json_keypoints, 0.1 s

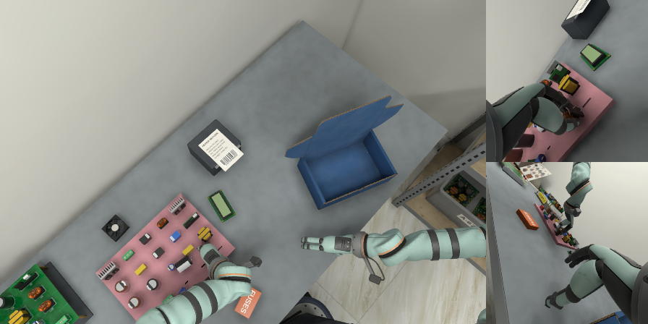R 352 -162 58, 22 26 -94, 60 72 34, 67, tips 12 -1 105, 18 79 105, 4 79 105. L 476 100 34, -2 8 -100, -97 -22 0, 15, tips 13 -25 104, 18 -52 105, 3 -53 105. Base. Camera 346 69 1096, 29 -16 -94, -50 -86 0
{"right": {"points": [324.8, -193.2, 170.6, 325.5, -193.8, 43.0, 378.1, -131.1, 72.7], "thumb": [12.5, -0.8, 104.7], "index": [18.1, 78.7, 104.9], "middle": [3.5, 79.0, 105.4]}, "left": {"points": [478.7, 89.6, 153.4, 459.3, 95.7, 33.8, 493.1, 103.4, 33.8], "thumb": [13.1, -24.9, 104.3], "index": [18.1, -51.7, 105.3], "middle": [3.2, -52.6, 105.2]}, "base": [0.0, 0.0, 0.000]}

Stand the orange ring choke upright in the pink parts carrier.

{"right": {"points": [324.8, -193.3, 170.7, 325.4, -194.1, 43.0, 378.2, -131.1, 72.7], "thumb": [12.8, -0.1, 104.5], "middle": [3.6, 78.4, 105.2]}, "left": {"points": [477.2, 95.4, 154.2, 455.4, 95.2, 34.3, 497.0, 104.4, 34.3], "thumb": [13.1, -20.9, 104.3], "index": [18.1, -57.7, 105.3], "middle": [3.2, -58.6, 105.2]}, "base": [0.0, 0.1, 0.000]}
